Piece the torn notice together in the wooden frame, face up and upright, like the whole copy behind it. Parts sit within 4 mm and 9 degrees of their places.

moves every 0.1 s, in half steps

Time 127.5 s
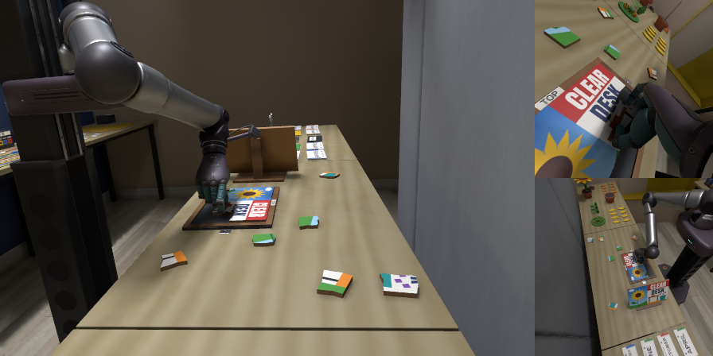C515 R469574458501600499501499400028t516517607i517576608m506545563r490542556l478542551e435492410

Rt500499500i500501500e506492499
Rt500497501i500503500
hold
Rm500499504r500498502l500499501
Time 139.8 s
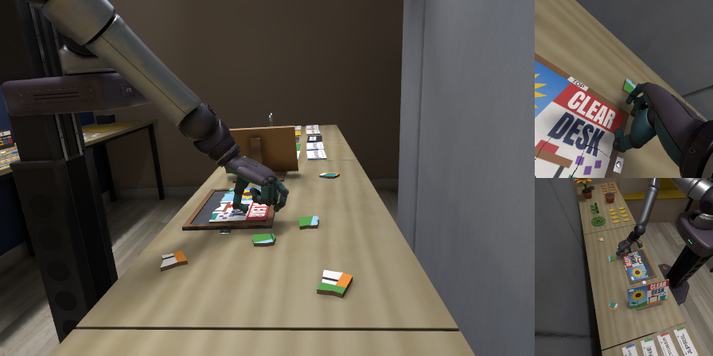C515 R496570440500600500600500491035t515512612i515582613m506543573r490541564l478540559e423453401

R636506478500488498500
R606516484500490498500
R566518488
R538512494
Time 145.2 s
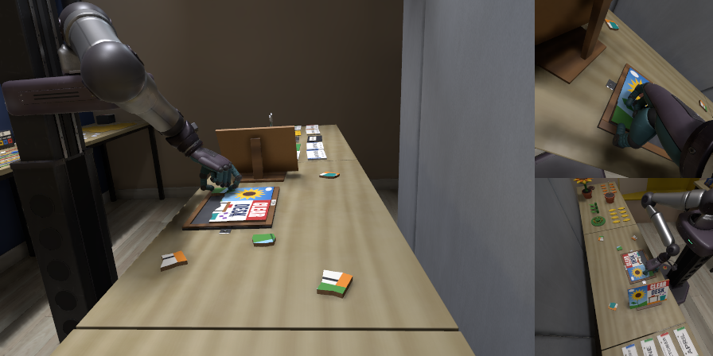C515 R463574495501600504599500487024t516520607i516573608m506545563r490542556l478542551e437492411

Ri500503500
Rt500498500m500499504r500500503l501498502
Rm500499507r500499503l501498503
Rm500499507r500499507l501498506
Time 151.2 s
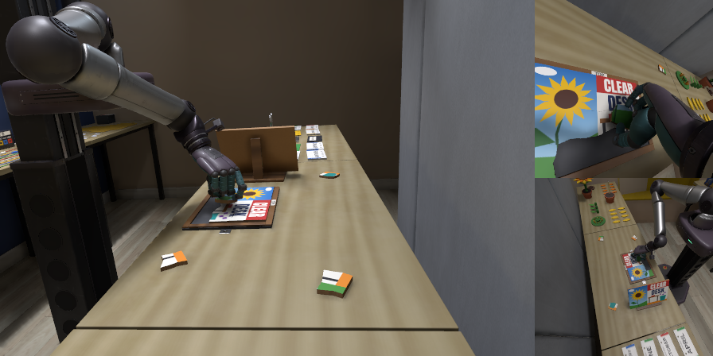C515 R470569464500600499584499446022t517521607i517571608m506545564r490542557l478541552e417483401

R435502621502418500500e545486510
R445508601502432500500e546496514
R460512571502452500500e538502514
R476512544502470500500e522506511
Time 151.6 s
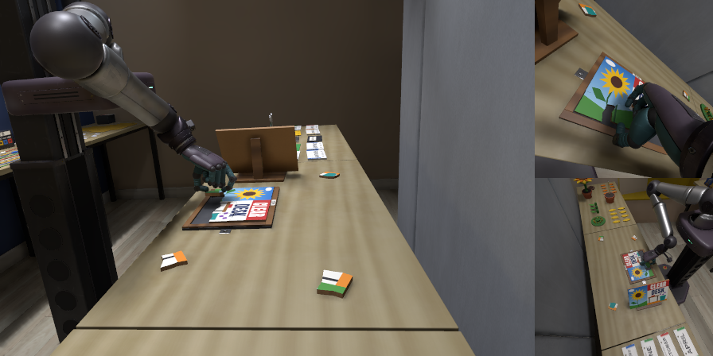C515 R462570480500600500598500482022t517521607i517571608m506545562r490543556l478542551e425481403

R489508522
R496504509500494500500
hold
hold
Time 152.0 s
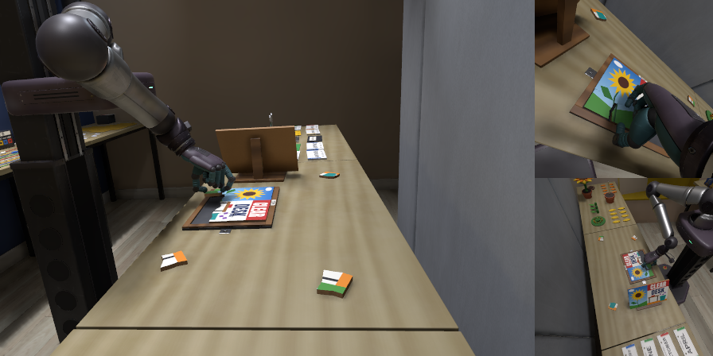C515 R461571482500600500599500486022t517521607i517571608m506545562r490543556l478542551e427482403

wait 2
R501510496511500498500e495482495
R501518494519500496500e492468490
R504518499519500498500e495474493
R507510506e506488499
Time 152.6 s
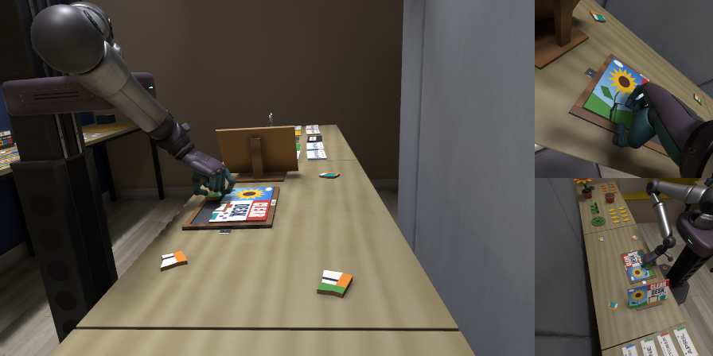C515 R461573482501600508599500486022t517521607i517571608m506545562r490543556l478542551e426479403

R507504508
R505502505t499506498i501493497
Rt500502499i501498499
Rt500499500i500501500
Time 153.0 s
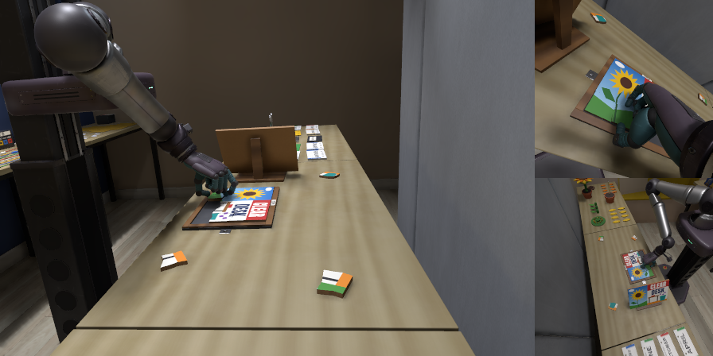C515 R462574483501600510599500486022t517521607i517571608m506545562r490543556l478542551e427479403

Rt500497500i500503500
Ri499503500
Rt500499500i500503500m500499503r500499502l500499502
Rm500498507r500499504l501498503
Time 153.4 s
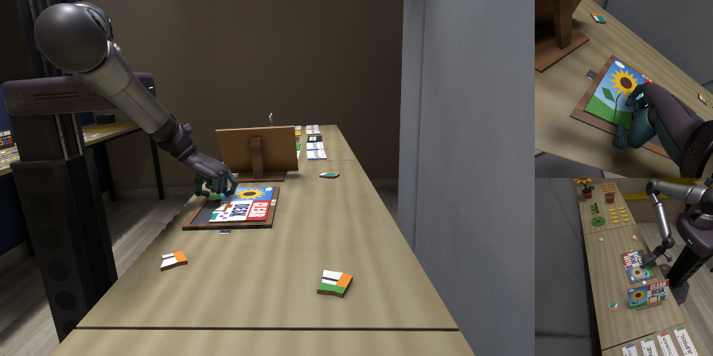C515 R462574483501600510599500486026t517518607i516574608m506545563r490542556l478541552e427479403

Rm500498507r501497505l501498505
Ri500500499m500499507r500499506l500500504
Rt499501499m500500505r500500504l500500503
Rr500501503l500500503
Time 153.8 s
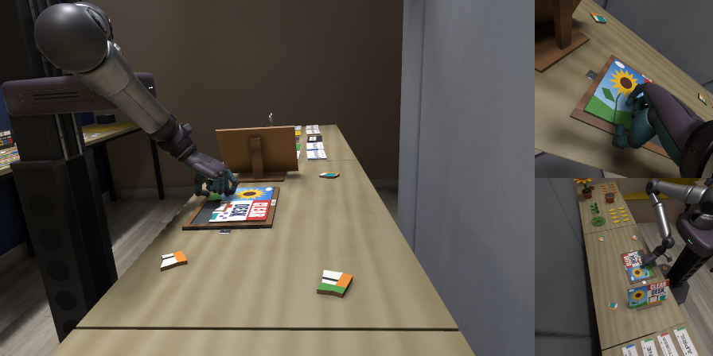C515 R462574483501600510599500486025t517519607i517574607m506543572r490540563l478540557e427479403

Rr500500502
Rm500500501r500500502
R500492498
R501480494r500500501
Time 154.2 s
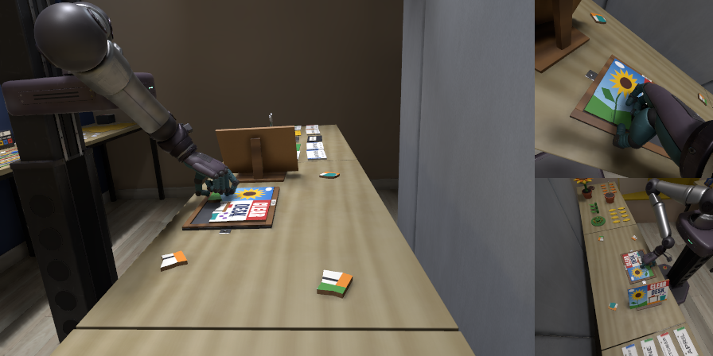C515 R462574483501600510599500486024t516520606i517574607m506543574r490541565l478540559e427479403

R514472472500502500500t500494502i499505502l501499501
R534472440498504500500
R554480401498506500500e467400483
R569488374496506499500e460396485
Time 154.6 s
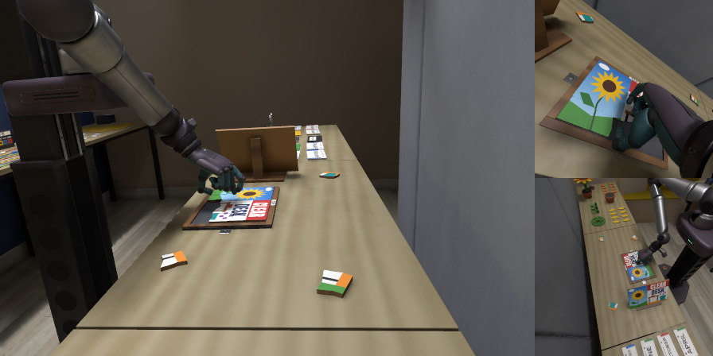C515 R469570472501600509599500484032t516514608i516579609m506543574r490540566l479539560e425467401

R578494357496506499500e459402489
R581496352496508501500e474414498
R584498350496508501500
R582498350496508501500
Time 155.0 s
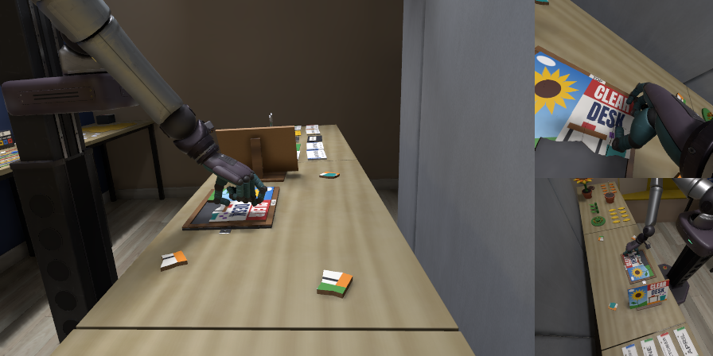C515 R483569446501600506598500480032t516514608i516579609m506543574r490540566l479539560e420452400

R582498350496508499500
R582496350496508499500
R582496350496508501500e522480511
R581498352496508501500e534488514
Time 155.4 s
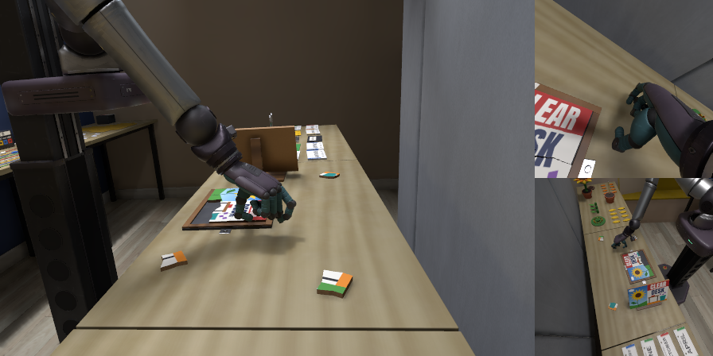C515 R497569420500600504597501475032t516514608i516579609m506543574r490540566l479539560e423445402

R583498352496508501500
R583498352496508499500
R581498354494508499500
R578500357494508499500
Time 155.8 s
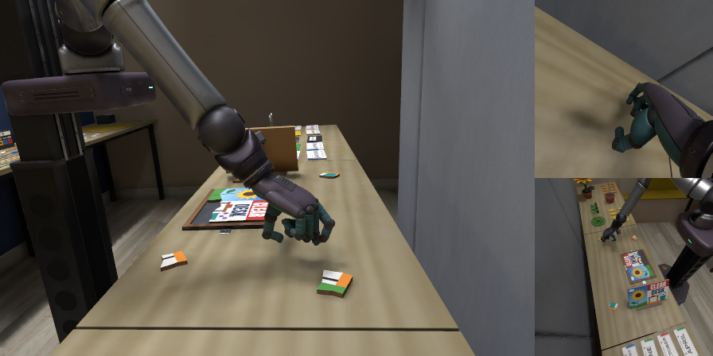C515 R511570395500600502596500471032t516514608i516579609m506543574r490540566l479539560e432446406

R569506372496506501500
R558516394496506501500
R541518425
R526516455
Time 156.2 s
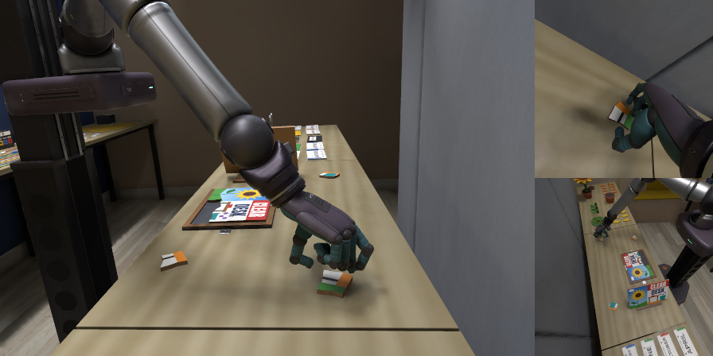C515 R521573377499600501595501468032t516514608i516579609m506543574r490540566l479539560e442453410

R511510478
R504504493
hold
hold
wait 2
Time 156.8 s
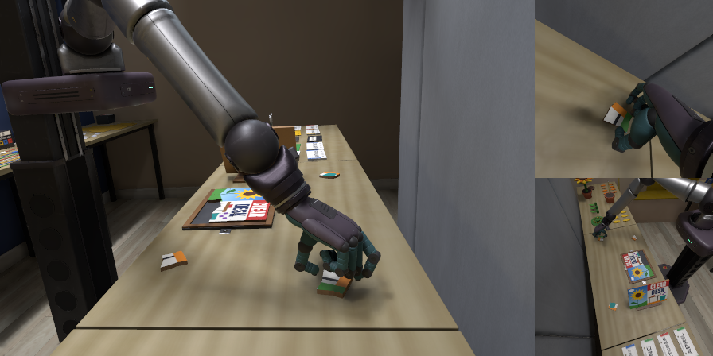C515 R522574376500600500595500468032t516514608i516579609m506543574r490540566l479539560e443456410

hold
hold
R498496502
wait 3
R499504504
R499510506
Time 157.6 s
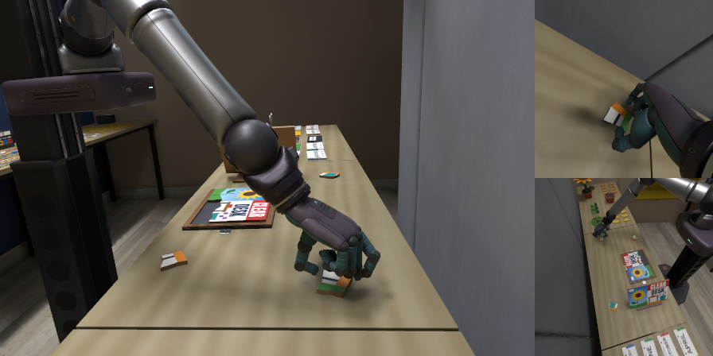C515 R522574376500600500595500468032t516514608i516579609m506543574r490540566l479539560e443456410

R499514506
R499514504t500505498i500495498
R500512502t500506498
R500508502
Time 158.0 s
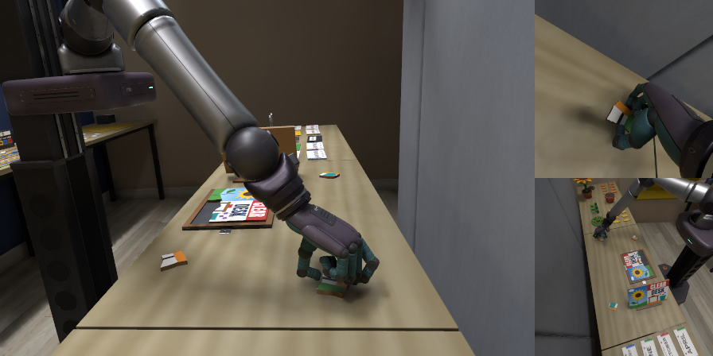C515 R522576376500600500595500468026t516518606i516575608m506543574r490540566l479539560e443458410

Rt501505500i501495500
Ri501495500
Ri501495500
Rt500499500i500499500
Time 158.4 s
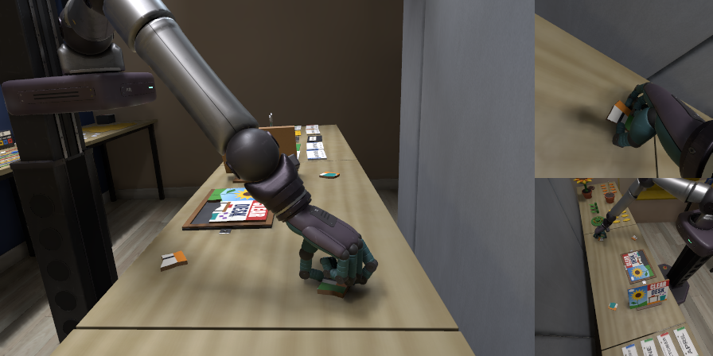C515 R522577376500600500595500468022t517521607i517571608m506543574r490540566l479539560e443459410

Rt499502499i500497499m500500499r500500499l500501499
Rm500500497r500500497l500500498
R497492503500502500500t500504499i501495499l501500497
R494478507500506500500t501505499m500500497r500500497l501500497
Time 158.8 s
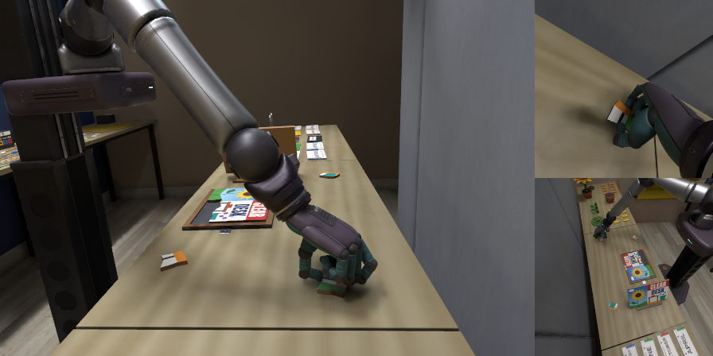C515 R522577376500600500595500467021t516521607i517571608m506543572r490540564l479539558e443459410

R484466527500520500500t501506498i501494498m500500497r500500497
R465458558500544500500t500507498i501493498m500500497r500500497l500500498
R443464590500572500500i501492497m500500497r500500497l500500498e543394555
R424472612500594500500e561398577
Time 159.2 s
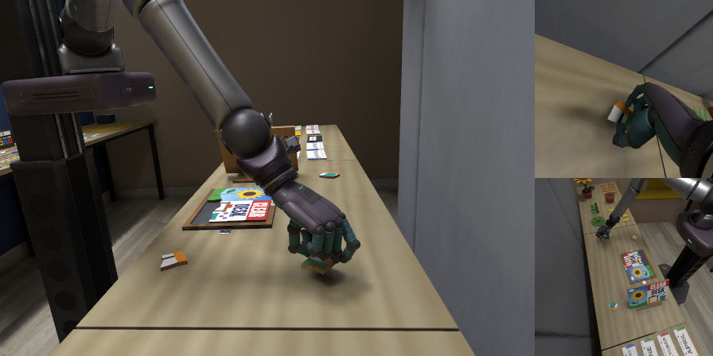C515 R517570386501600501582500442021t517521607i517571608m506543568r490540560l479539555e446446414

R412484624500606502500t500508498m500500497r500501497l501501498
R404494631500610502500
R404498632500612502500e563470577
R403500634499612504500m500501498r499501498l500501498e554492563
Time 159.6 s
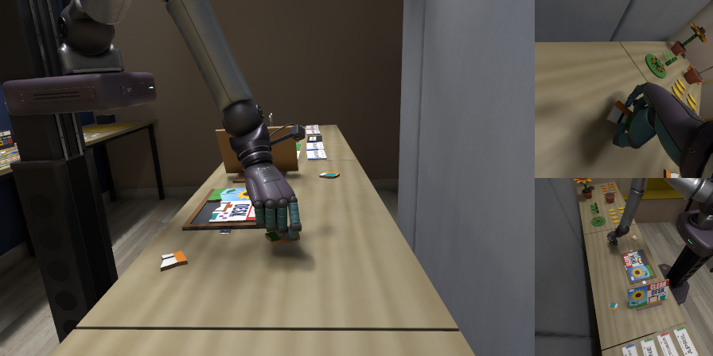C515 R502569408502600501531500405021t517521607i517571608m506543565r490541558l479540553e457435427

R405500635499612504500e546508551
R405500635499612504500
R407500635501612504500m500501499r500502499l499501499
R407502637502612502500
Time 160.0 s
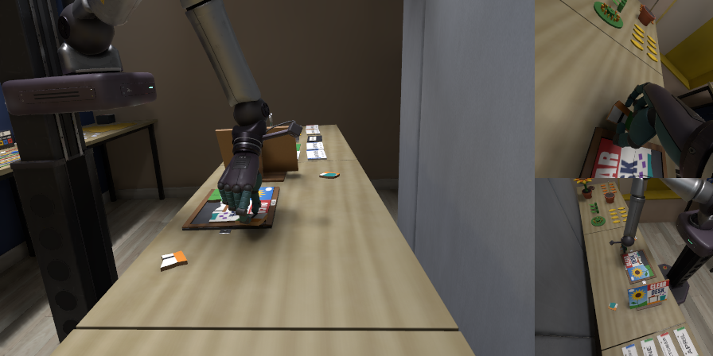C515 R488569427501600499474500403022t517521607i517571608m506545563r490542556l478541551e464436435

R409502638502612502500
R411502636502612502500
R411500634502610502500
R415500629502608500500
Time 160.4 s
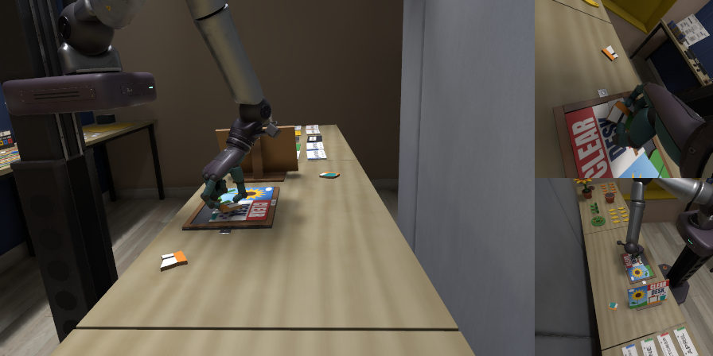C515 R471569453500600499416500445022t517521607i517571608m506545563r490543556l478542551e466441437

R423502616502598500500
R436508597502582500500
R454512570502560500500
R472514545502538500500
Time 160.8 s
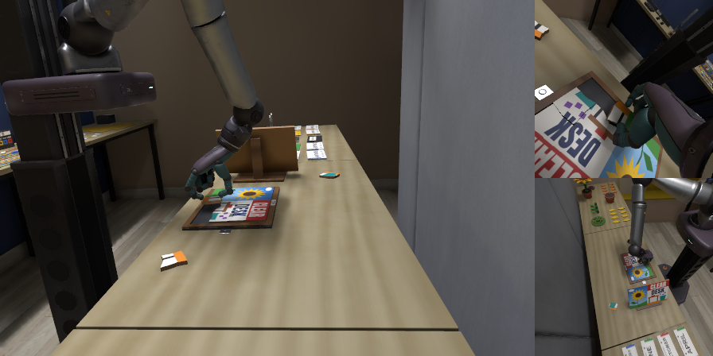C515 R460570468500600499401500488022t517521607i517571608m506545563r490543556l478542551e466444434

R487510524
R494506509502508500500
hold
hold
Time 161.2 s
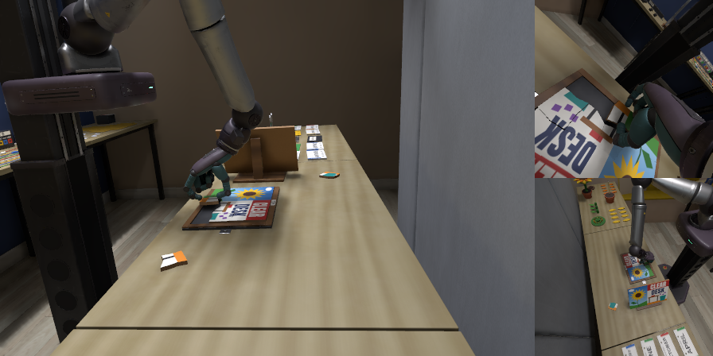C515 R459571470500600500400500493022t517521607i517571608m506545563r490543556l478542551e466446433

hold
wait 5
R498508500504502499500
R498516500508504500500
R503516505
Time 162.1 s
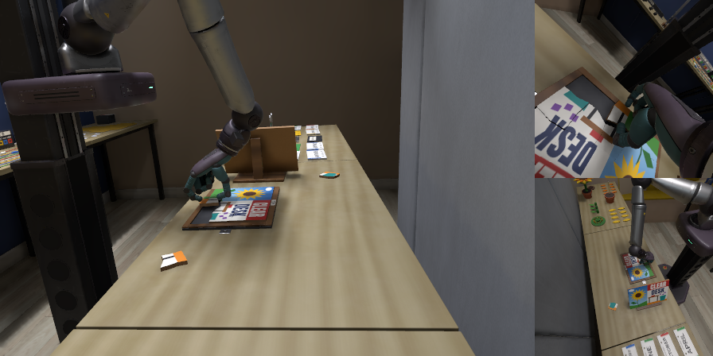C515 R459573470500600502400500494022t517521607i517571608m506545563r490543556l478542551e465447432

R508510508
R508504508
R505504505t500506498i501493498
R500502502t500502499i500498499
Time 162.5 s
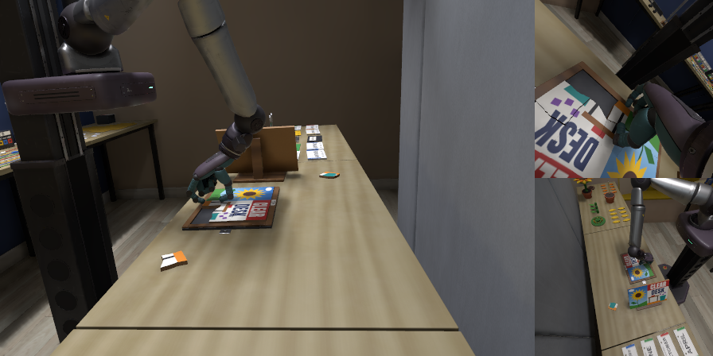C515 R461574471500600504400500495022t517521607i517571608m506545563r490543556l478542551e466449432

Rt500499500i500501500
Rt500496500i500503500
hold
Rt500499500i500503500m500499504r500498504l501499503
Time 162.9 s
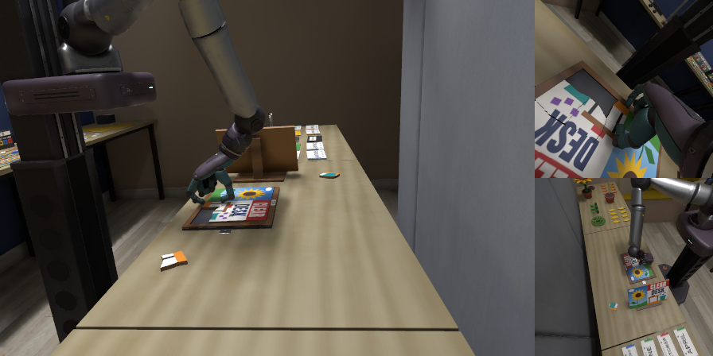C515 R461574471500600504400500495026t516518607i517573608m506545563r490543556l478542551e466450432

Rm500500506
Rm500500506r500498507l501498506
Rm500500506r500500504l500499503
Rm500499505r500500504l501498503
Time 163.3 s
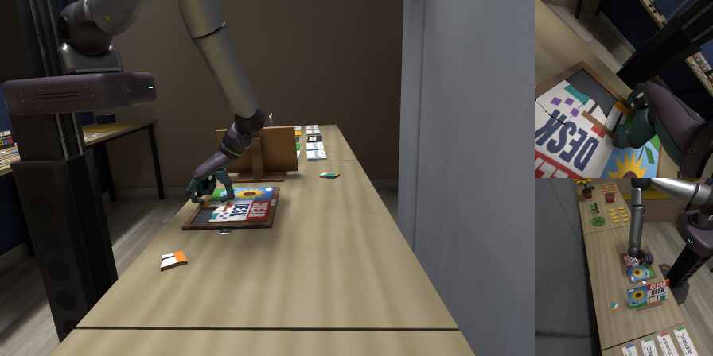C515 R461574471500600504400500495026t516519607i517575608m506545570r490541562l478540556e466450432

Rm500499504r500500502l501499503
Rr500500502
Rr500500502
R498492500500498500500l500500501
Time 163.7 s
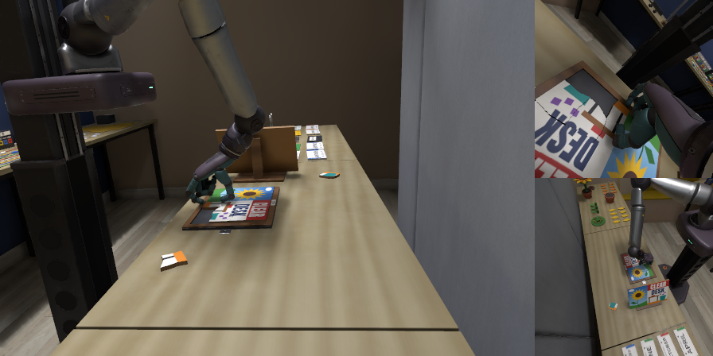C515 R461574471500600504400500495026t516519607i517575608m506544574r490541565l479539559e466450432

R497480495500496500500r500499501
R497470477500480500500t499495502i499505502
R493470449500458500500
R489478418498432500500i499504501
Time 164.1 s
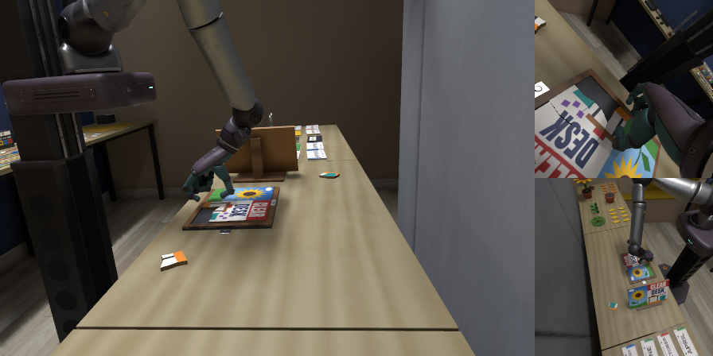C515 R460570466499600504402500480032t516514609i516579610m506544574r490540566l479539559e465445432

R486488395498412500500
R485496380498400500500
R485498374498396500500
R485498374497394497500
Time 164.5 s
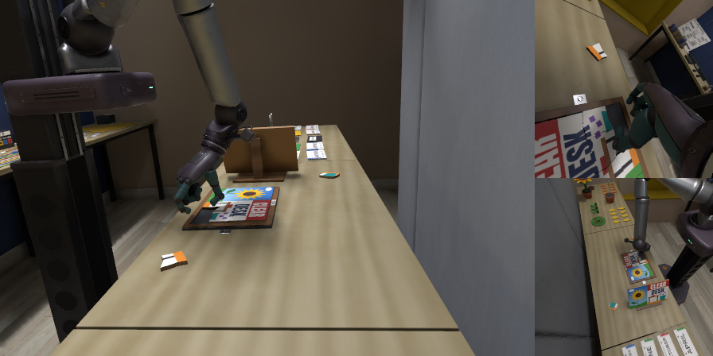C515 R458569446498600502429500430033t516514609i515580610m506544574r490540566l479539559e463439433

R485498374497394497500e484466499
R485498374497392497500e478472487
R485498374498394498500e464478470
R484500378498396498500e451484452
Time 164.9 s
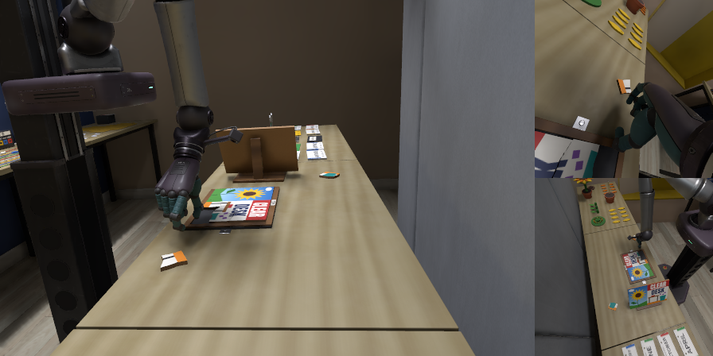C515 R456569424499600500484500401033t516514609i515580610m506544574r490540566l479539559e460433432

R483504382500398498500
R482510396500408498500
R485518411500424498500
R487522438498444498500
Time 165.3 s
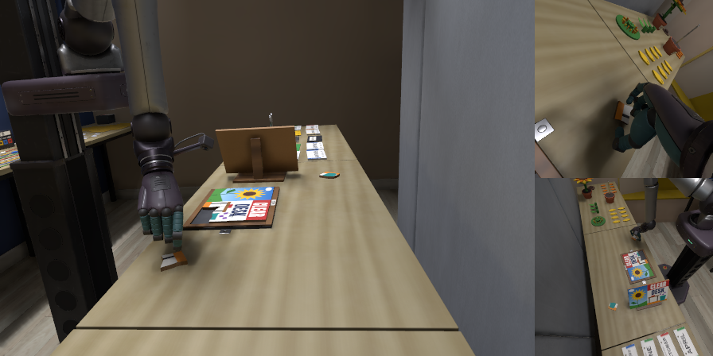C515 R454571407499600500535501406033t516514609i515580610m506544574r490540566l479539559e449432421

R492520461498466498500
R496512483500482498500
R497504493
hold
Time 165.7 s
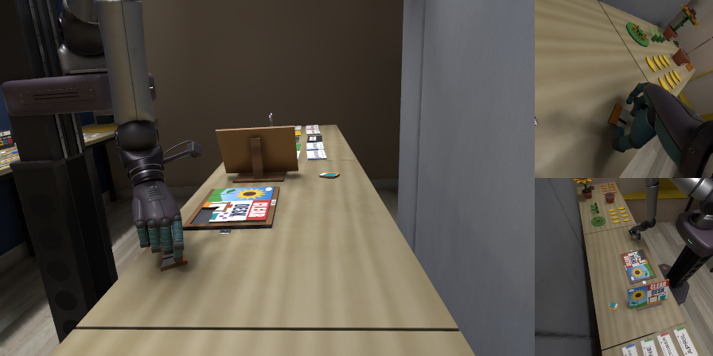C515 R453573403500600500545500411033t516514609i515580610m506544574r490540566l479539559e444435416

hold
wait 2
R499504504
R499510504
R499516504
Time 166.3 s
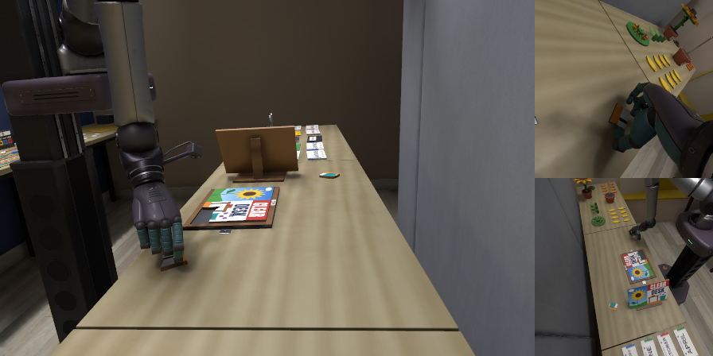C515 R453574403500600500545500411033t516514609i515580610m506544574r490540566l479539559e444436416

R500516502t501504498i501495498
R500514502t501505498
R500508502498500500500
Rt500503499i501495500
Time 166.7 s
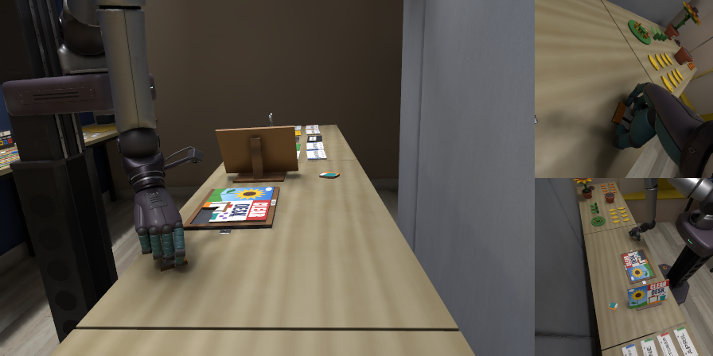C515 R453577403500600500545500411026t517518607i516575608m506544574r490540566l479539559e444438415

Rt500504499i500495500
Ri500495500
Rt500503500i500495500
Rt500500499i500498499
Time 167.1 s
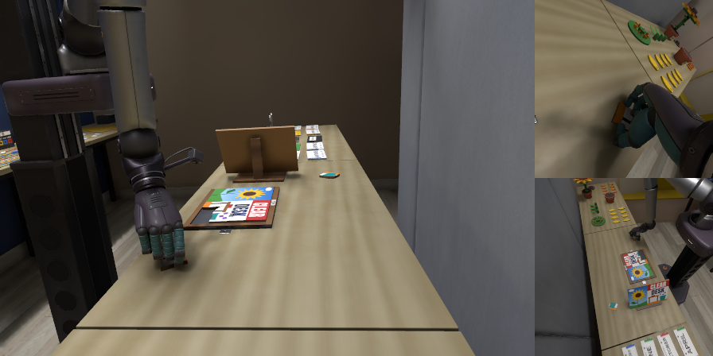C515 R453577403500600500545500411022t516520607i517571608m506544574r490540566l479539559e445439415

Rt500503499i501495498m500500498r500500498l500501498
Rt500506498i501493497m500500497r500500497l501500497
Rm500500497r500500497l501500497
Rt500508498i501492498m500500497r500500497l501501497
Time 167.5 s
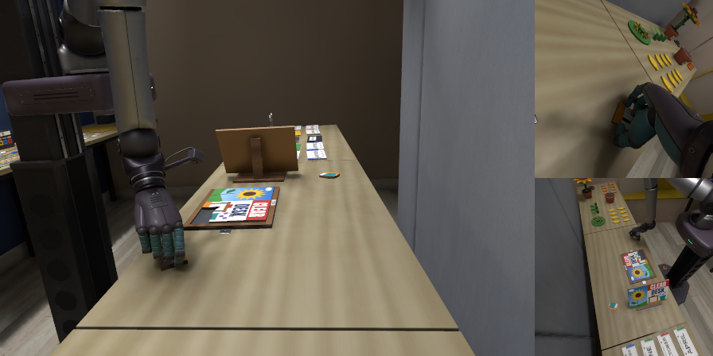C515 R453577403500600500545500411022t516520607i517571608m506544571r490540563l479539556e445439415

Rm500500497r500500497l501500498
R498500502m500500497r500500497l500500498
Ri501491497m500500497r500500497l500500498
hold
Rm500500497r500501497l500501498
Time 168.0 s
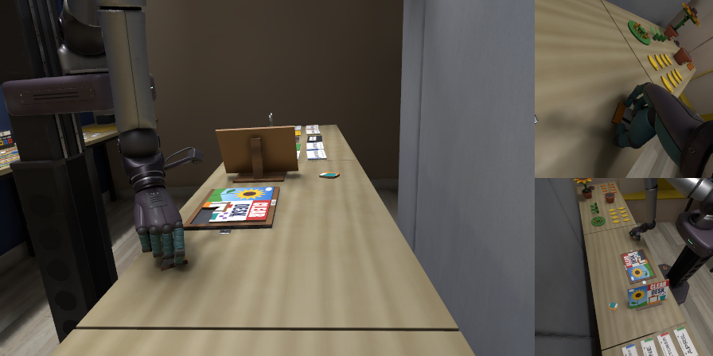C515 R453577403500600500545500411022t516520607i517571608m506544567r490540559l479540553e445439415

hold
R497492503m500500497
R499480504500496500500
R501468515500482500500m500501498r499501499l500501499
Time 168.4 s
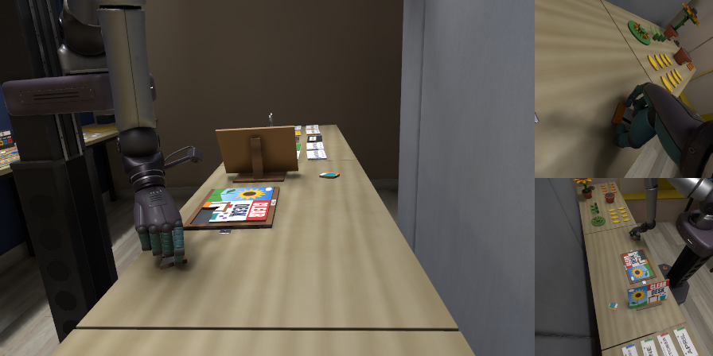C515 R453576404500600500545500411022t516520607i517571608m506544564r490541557l479540552e444438415

R501460533500458500500
R503462552500432500500
R502474566500412500500r500502499
R505486573500402500500
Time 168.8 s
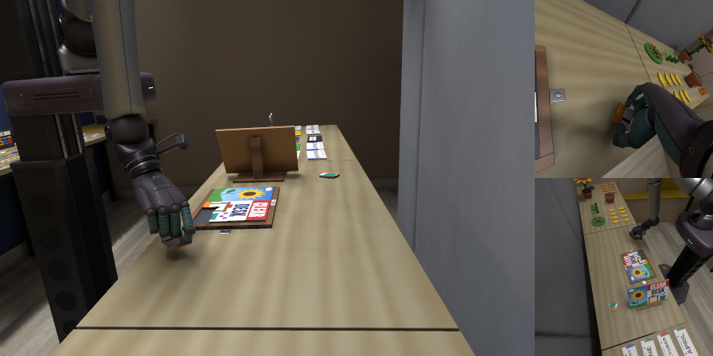C515 R454570411500600499572500431022t516520607i517571608m506545562r490542556l478541551e441432415

R506494577500396498500
R505496579500396498500e476496487
R503498579502394498500
R503500579502394500500
